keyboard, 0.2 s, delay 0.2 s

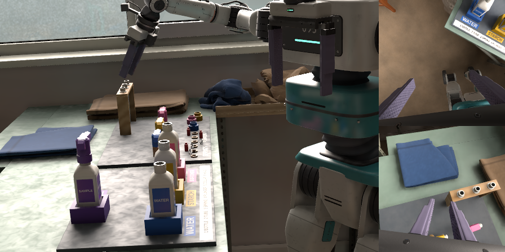R -226 370 2000, -44 87 20, 41 0 91, 36. L 209 277 1241, 0 100 0, -57 0 82, 128. Base. Camera 610, -2 27 96, 100 6 0

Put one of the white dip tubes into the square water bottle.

R> a8 f16 w26 j1
